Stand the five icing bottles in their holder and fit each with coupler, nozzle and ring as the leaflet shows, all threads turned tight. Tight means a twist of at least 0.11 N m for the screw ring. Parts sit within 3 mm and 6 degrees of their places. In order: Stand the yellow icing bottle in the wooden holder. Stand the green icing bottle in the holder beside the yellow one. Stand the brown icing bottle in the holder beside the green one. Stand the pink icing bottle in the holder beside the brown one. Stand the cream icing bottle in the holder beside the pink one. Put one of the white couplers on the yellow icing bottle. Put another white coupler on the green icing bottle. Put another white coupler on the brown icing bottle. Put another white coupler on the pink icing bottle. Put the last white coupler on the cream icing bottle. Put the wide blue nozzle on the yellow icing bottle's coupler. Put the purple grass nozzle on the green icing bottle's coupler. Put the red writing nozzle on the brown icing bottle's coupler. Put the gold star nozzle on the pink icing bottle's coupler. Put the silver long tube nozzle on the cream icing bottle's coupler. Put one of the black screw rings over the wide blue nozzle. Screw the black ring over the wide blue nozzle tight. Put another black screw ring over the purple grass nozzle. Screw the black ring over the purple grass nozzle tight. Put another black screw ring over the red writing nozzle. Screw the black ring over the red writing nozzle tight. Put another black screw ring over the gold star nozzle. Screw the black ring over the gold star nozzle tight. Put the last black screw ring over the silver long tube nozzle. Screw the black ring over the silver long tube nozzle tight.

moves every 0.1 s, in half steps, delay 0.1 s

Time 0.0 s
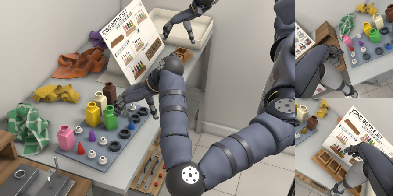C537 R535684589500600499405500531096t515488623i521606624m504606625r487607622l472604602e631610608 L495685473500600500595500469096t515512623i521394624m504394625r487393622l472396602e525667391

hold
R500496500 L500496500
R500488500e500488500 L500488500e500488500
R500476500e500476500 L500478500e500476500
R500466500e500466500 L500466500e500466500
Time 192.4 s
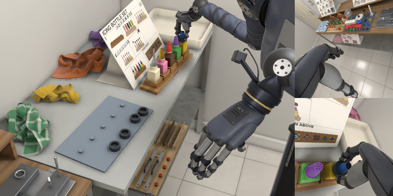C537 R544715653499600500468500595034t514520624i525569626m506569625r490541557l478542552e606679572 L539637383500600500590500544096t515512623i521394624m504394625r487393622l472396602e618620344

R500500500499604497500
R500500500498604499500
R500500500498600499500
R501500498499590497500
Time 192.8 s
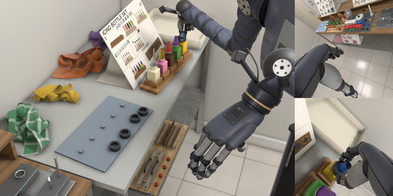C537 R544715653499600500543500590034t514520624i525569626m506569625r490542556l478542551e584682570 L539637383500600500590500544096t515512623i521394624m504394625r487393622l472396602e618620344

R501500498499578497500t505523495r500501499
R501500498498562499500
R500500500498546499500t509523494
R498500499498524499500
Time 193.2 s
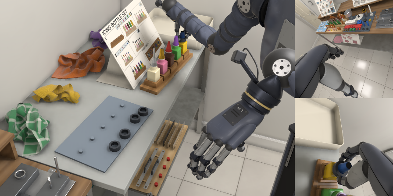C537 R544715653499600501583500556034t510520624i525568626m506569625r490543556l478542551e570677573 L539638383500600500590500544096t515512623i521394624m504394625r487393622l472396602e618620344

R500498500498508499500t511523494
R500498500
hold
Rt511523495i497486496m500490497
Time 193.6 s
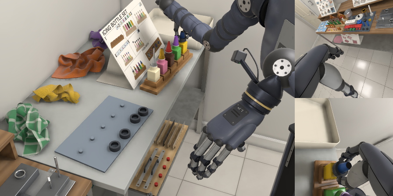C537 R544715653500600500586500551034t511520624i525568626m506569625r490543556l478542551e569676574 L539637383500600500590500544096t515512623i521394624m504394625r487393622l472396602e618620344

Rt511521496i497487497m500491497
Rt505510499i499494499m500496499
R498496499t499500500i500501500m500501500
R498494499t500498500i500502500m500502500
R498494499t500497500i500503500m500503500
R498494499500474500500t501496500i500503500m500503500
R499496497500434500500t502495500i500509499m500506500r500499502l500499501e569528484
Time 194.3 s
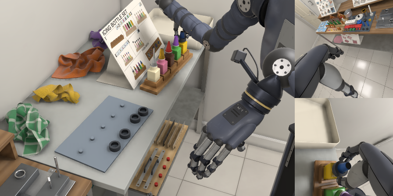C537 R544714653500600500585500552040t511517624i525572626m506573626r490543556l478542551e571677573 L539637383500600500590500544096t515512623i521394624m504394625r487393622l472396602e618620344

R502498497500410500500t503498500i499507499r500498506l501498505
R504496498500406500500t503500500i499504499r500499504l500499504
R504496500499406502500t502502500r500498504l500500505e600508491
R502496501499404502500t502502500r500499505l500499504
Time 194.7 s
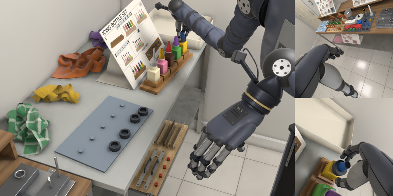C537 R544714652500600500536500593049t513514624i524578625m506578626r490541560l478540555e591682570 L539637383500600500590500544096t515512623i521394624m504394625r487393622l472396602e618620344

R501496503500404500500l501499504
R501496503500406500500r500501503
R502496501499406502500r500500502
R502498501499406502500l500500501
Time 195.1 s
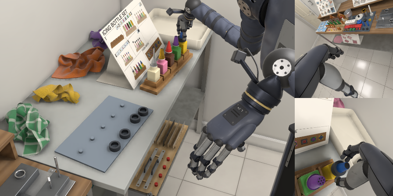C537 R544713652501600500466501594048t515516624i524578625m506578626r490540565l479539559e609676573 L539638383500600500590500544096t515512623i521394624m504394625r487393622l472396602e618620344

R501496503499406502500
R501496503499406502500
R501496503499406502500
R499496502498406503500e475458548
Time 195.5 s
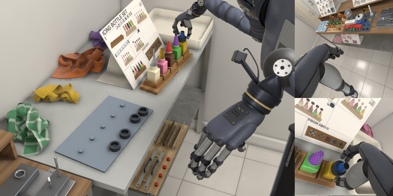C537 R544712652501600500413501549048t515516624i524578625m506578626r490540566l478539560e616664583 L539637383500600500590500544096t515512623i521394624m504394625r487393622l472396602e618620344

R497496501498432503500
R497498501501470503500
hold
hold
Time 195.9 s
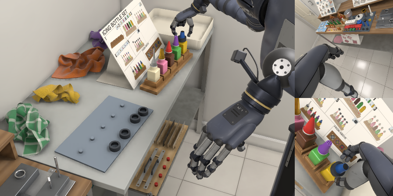C537 R544712653500600500401500511048t515516624i524578625m506578626r490540566l478539560e612661588 L539638383500600500590500544096t515512623i521394624m504394625r487393622l472396602e619620344

hold
hold
R500480500t500494500i499506500m500506500
R498454499
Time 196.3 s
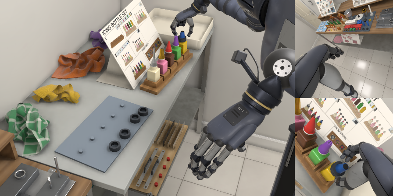C537 R544711652500600500401500512048t515516624i524578625m506578626r490540566l478539560e613661588 L539638383500600500590500544096t515512623i521394624m504394625r487393622l472396602e619620344

R498428492
R494410482
R488408469e508494503
R481416455e502504497
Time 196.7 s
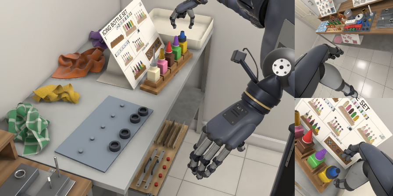C537 R543695650500600501401500512059t515510624i523584625m506584626r490540566l478539560e616657589 L539637383500600500590500544096t515512623i521394624m504394625r487393622l472396602e618620344

R476436440498500499500
R472456428498498499500
R466478418
R461494410500498500500
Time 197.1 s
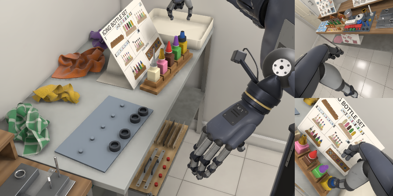C537 R537682636500600500401500511059t515510624i523584625m506584626r490540566l478539560e618659587 L539638383500600500590500544096t515512623i521394624m504394625r487393622l472396602e618620344

R460506405500498500500
R460514405
R460518405498496499500
R460516405
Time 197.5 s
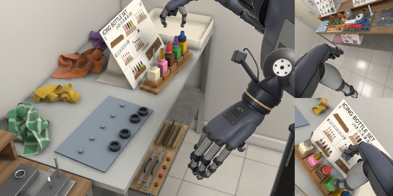C537 R529684616500600501400500510059t515510624i523584625m506584626r490540566l478539560e619664582 L539638383500600500590500544096t515512623i521394624m504394625r487393622l472396602e618620344

R460516405499498502500
R460516405499498502500
R460516405500496500500
R460514405
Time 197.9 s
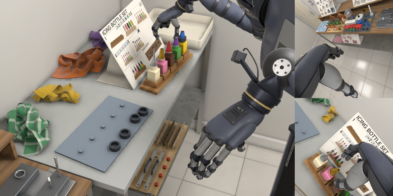C537 R520687595500600500400500508059t515510624i523584625m506584626r490540566l478539560e615669580 L539637383500600500590500544096t515512623i521394624m504394625r487393622l472396602e618620344

R460514405
R460516405499498502500
R460518405499496502500
R460518405498496499500
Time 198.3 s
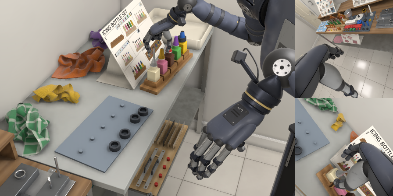C537 R511691574500600501400500506059t515510624i523584625m506584626r490540566l478539560e607674577 L539638383500600500590500544096t515512623i521394624m504394625r487393622l472396602e618620344

R463528409
R464542414500498500500
R469558424
R475570435499498502500
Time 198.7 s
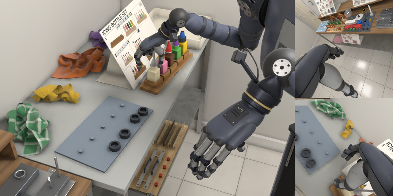C537 R503698554500600500400500504059t515510624i523584625m506584626r490540566l478539560e598679572 L539638383500600500590500544096t515512623i521394624m504394625r487393622l472396602e619620344

R479584450
R485592463500498500500
R491598476
R493596484
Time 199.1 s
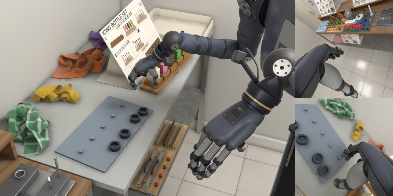C537 R499717544501600500400501503059t515510624i523584625m506584626r490540566l478539560e599684564 L539638383500600500590500544096t515512623i521394624m504394625r487393622l472396602e619620344

R498578492
R500556496
R500528500
R502508501
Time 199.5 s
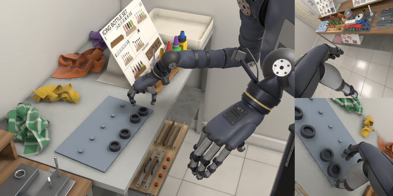C537 R498733542501600500400501503059t515510624i523584625m506584626r490540566l478539560e600686560 L539638383500600500590500544096t515512623i521394624m504394625r487393622l472396602e619620344

hold
R500500500
R499502502t500506500i500496500m500496500
R497514501t500507500i500495500m500495500
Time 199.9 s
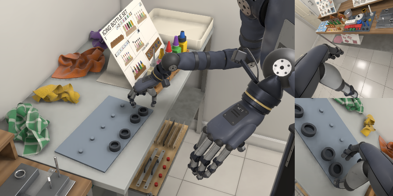C537 R498733542500600500400500503059t515510624i523584625m506584626r490540566l478539560e600686560 L539638383500600500590500544096t515512623i521394624m504394625r487393622l472396602e619620344

R497526501i500495500m500495500
R500530500t500504500i500495500m500495500
R500524500499500502500t500504500i500495500m500495500
R500518500i500495500m500494500
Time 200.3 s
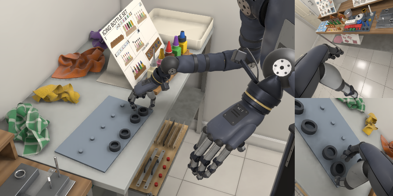C537 R498738543500600500400500503046t515517624i523578625m506577626r490540566l478539560e600687559 L539638383500600500590500544096t515512623i521394624m504394625r487393622l472396602e619620344

R501512498t500503500i500495500m500494500
Rt500504500i500496500m500494500
R500500500t500500501i500496500m500494500
Rt500501500i501500500m500499499
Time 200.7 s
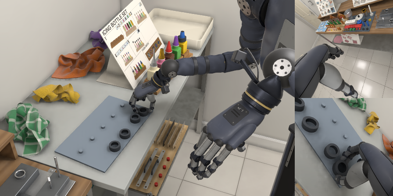C537 R498740542500600500400500503038t515519624i523573625m506571626r490540566l478539560e600687559 L539637383500600500590500544096t515512623i521394624m504394625r487393622l472396602e619620344

Rt500507499i500498500m500497499r500501499l501500499
Rt501514497i500497499m500496498r500500497l501500497
Rt501516497i499494499m500494498
R500488500t501514497r500500497
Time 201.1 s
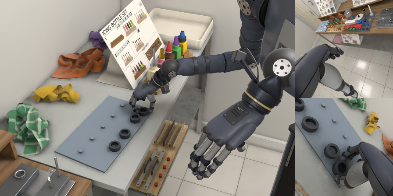C537 R498740542500600500400500503036t515521624i524572625m506571626r490540564l479539558e600687559 L539638383500600500590500544096t515512623i521394624m504394625r487393622l472396602e619620344

R502468501t501514497i499492498m500491497r500500497l501500497
R503440507r500500497
R506416513r500500497
R509402524500498500500r500500497l500500498
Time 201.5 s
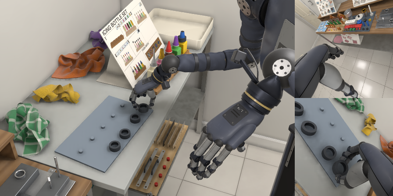C537 R498731543499600500400499503035t515521624i523571625m506570625r491540561l480539555e601685562 L539638383500600500590500544096t515512623i521394624m504394625r487393622l472396602e619620344

R513402536500492500500
R519408549501486498500
R523416561501482498500t501515497i500493499m500493498r499501498l500501498
R527426571498480499500e523448561
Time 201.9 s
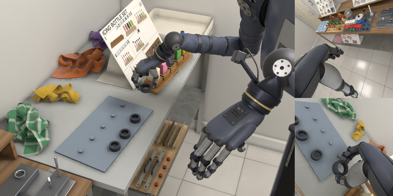C537 R502710552500600500400500496035t515520624i524571625m506570625r491540558l479539553e602676576 L539638383500600500590500544096t515512623i521394624m504394625r487393622l472396602e619620344

R531436578498480499500
R534446585500480500500
R536454590500478500500m499492498r500502499l500501499
R536458593500478500500
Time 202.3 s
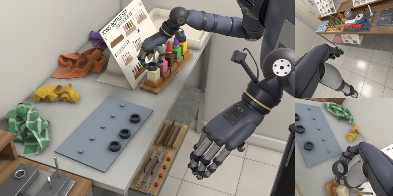C537 R509697570500600500402500480035t515521624i524571625m507570625r490540557l479540552e610665586 L539637383500600500590500544096t515512623i521394624m504394625r487393622l472396602e618620344

R536460593500478500500
R535460592500478500500e510482511
R535460592500476500500e495498504
R537460591499476497500e491488511
